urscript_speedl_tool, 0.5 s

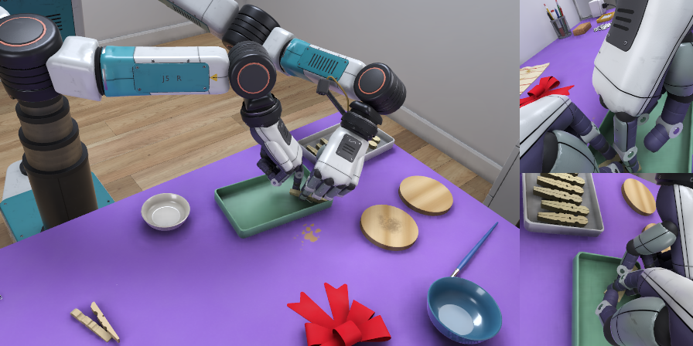R 56 563 628, -31 95 -1, 94 31 -17, 0, tips 33 78 94, 27 110 115, 5 29 74, -8 26 69, -19 28 64. L 134 574 615, -33 94 9, 27 1 96, 0, tips 17 -40 121, 18 -58 122, 7 -32 70, -8 -29 64, -17 -31 57. Camera 1357, 6 66 75, 100 -9 0

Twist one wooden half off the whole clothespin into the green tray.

speedl(in_tool([0.001, 0.000, 0.001, 0.00, 0.01, 0.00]), a=5) # right
rq_move(255) # right
set_thumb([0.000, 0.000, 0.000]) # right
set_index([0.003, -0.001, 0.000]) # right
set_middle([0.000, 0.000, 0.000]) # right
set_ring([0.000, 0.000, 0.000]) # right
set_little([0.000, 0.000, 0.000]) # right
speedl(in_tool([-0.001, -0.002, 0.001, 0.00, 0.00, 0.00]), a=5) # left
rq_move(254) # left
set_thumb([0.000, 0.000, 0.000]) # left
set_index([0.000, 0.000, 0.000]) # left
set_middle([0.000, 0.000, 0.000]) # left
set_ring([0.000, 0.000, 0.000]) # left
set_little([0.000, 0.000, 0.000]) # left
